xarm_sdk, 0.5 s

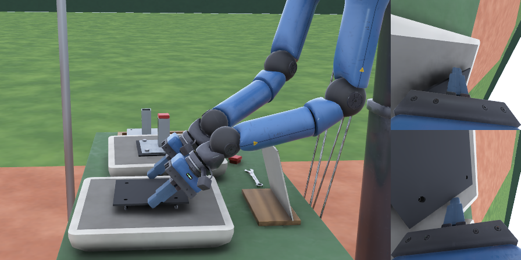R 589 62 101, 76 -2 -65, 65 0 76, 0. L 589 271 105, 77 2 -64, 64 0 77, 0. Base. Camera 609 1468 587, -9 -96 -25, -100 9 1
right.set_servo_cartesian([589.3, 61.6, 101.1, 130.4, 1.0, 89.1])
right.set_gripper_position(0)
left.set_servo_cartesian([589.3, 271.0, 104.8, 129.9, -0.7, 90.6])
left.set_gripper_position(0)
base.move(0.0, 0.0, 0.0)

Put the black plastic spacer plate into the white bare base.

right.set_servo_cartesian([588.3, 65.0, 99.4, 129.8, 1.3, 89.6])
right.set_gripper_position(4)
left.set_servo_cartesian([589.0, 265.3, 97.3, 129.4, 1.0, 90.1])
base.move(0.0, -0.1, 0.0)
